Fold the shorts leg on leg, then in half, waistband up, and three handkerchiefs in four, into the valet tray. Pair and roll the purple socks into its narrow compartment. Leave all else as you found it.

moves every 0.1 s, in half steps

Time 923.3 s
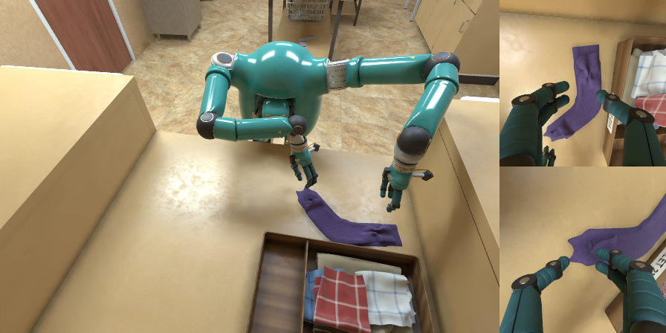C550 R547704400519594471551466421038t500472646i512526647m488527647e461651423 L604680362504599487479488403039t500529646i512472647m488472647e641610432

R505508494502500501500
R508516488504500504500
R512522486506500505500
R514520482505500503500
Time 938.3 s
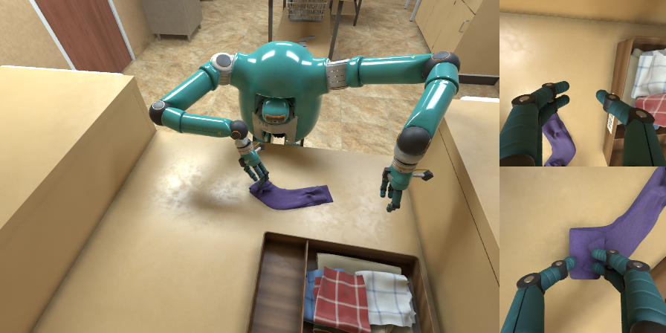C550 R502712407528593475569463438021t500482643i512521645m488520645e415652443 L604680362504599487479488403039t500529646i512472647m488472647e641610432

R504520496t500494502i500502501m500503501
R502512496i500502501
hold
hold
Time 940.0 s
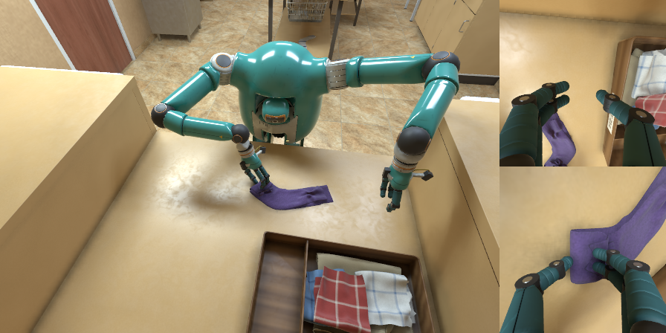C550 R503715407527593476569464437028t500477645i512523646m488522646e416654442 L604681362504599487479488403039t500529646i512472647m488472647e641610432

R501502498508500511500t500501500i500499500m500499500
R502502496t500507498i500494499m500495499
R504502497t500514495i500489497m500489497
R503502499t500521491i500483494m500484494
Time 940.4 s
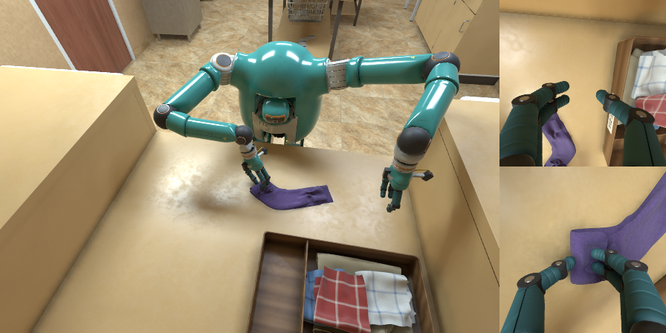C550 R503715406523595479571469436017t500484643i512518645m488518645e419653440 L604681362504599487479488403039t500529646i512472647m488472647e641610432

R503502499t500518492i500485495m500485495
R504502497t500511496m500490497
R502502496t500506498
R502502496t500502501i500497500m500496500
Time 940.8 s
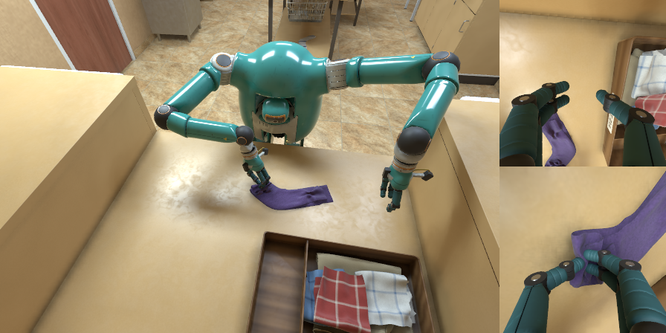C550 R504716406523595479571469436000t500494640i512509643m488510643e419653439 L604680362504599487479488403039t500529646i512472647m488472647e641610432

R504502497t500507498i500493499m500492498
R504502497i500493498
R502502496t500512495i500490496m500488496
R502504496t500511495i500490496
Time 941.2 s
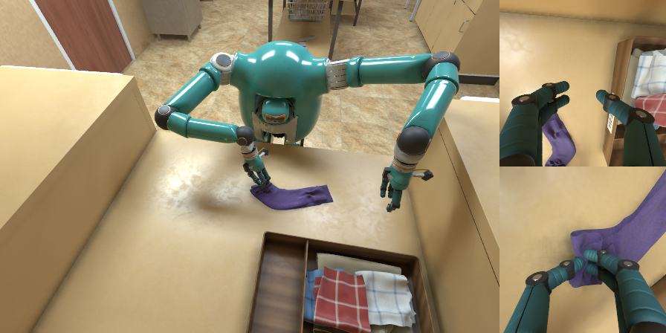C550 R504716405523595479571469436000t500494641i512508644m488509644e420653439 L604680362504599487479488403039t500529646i512472647m488472647e641610432

R504504497t500513494i500489496m500487495
Ri500488495
R504502497t500514493m500487494
Ri500488495m500486494
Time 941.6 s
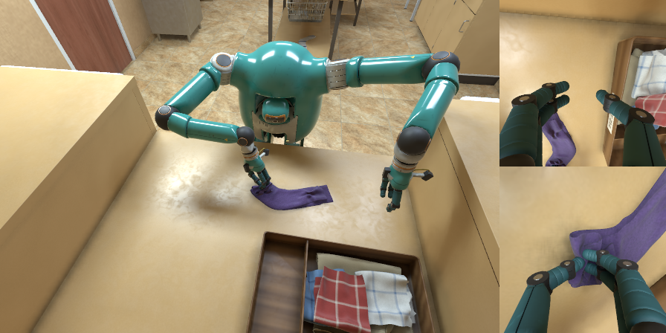C550 R505716405523595479571469436000t500494642i512508644m488509645e420653439 L604680362504599487479488403039t500529646i512472647m488472647e641610432

R504504497
R501504498
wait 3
Ri500487495
hold
Rt500515492
Rm500486494
hold
hold
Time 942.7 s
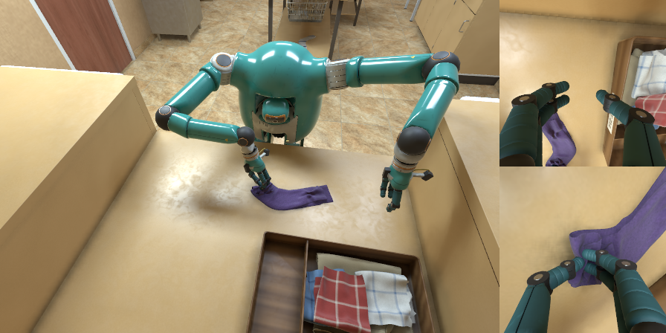C550 R505716405523595479571469436000t500494642i512507645m488508645e421653439 L604680362504599487479488403039t500529646i512472647m488472647e641610432

R504496497504498502500i500487494
R504486496506496505500
R507480495509496509500
R509478496509496509500
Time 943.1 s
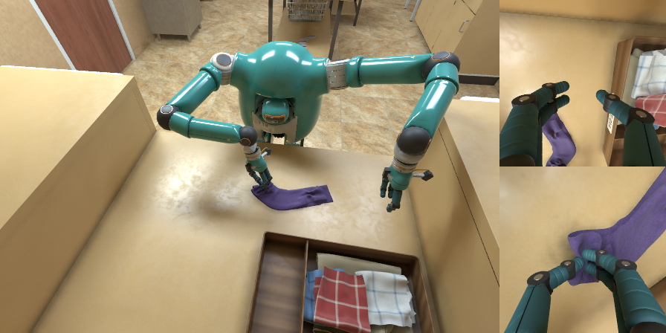C550 R506713404519597484573475437000t500494642i512507645m488508645e423651436 L604680362504599487479488403039t500529646i512472647m488472647e641610432

R510478494510494512500
R511478492511492514500
R516478490511492514500
R520480488512490515500
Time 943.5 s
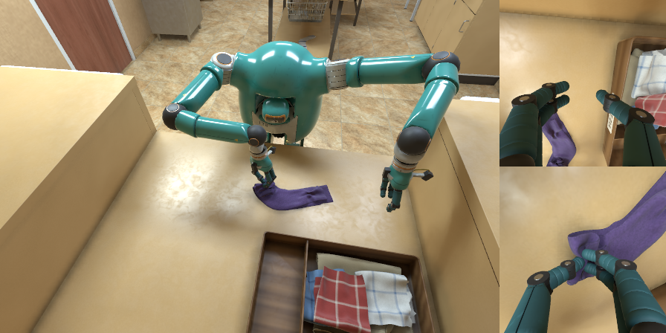C550 R509708402510599492579487439000t500494642i512507645m488508645e431647431 L604680362504599487479488403039t500529646i512472647m488472647e641610432

R520484488512490515500m500486493
R522486488512490515500
R520490488510490516500
R520494488508488515500
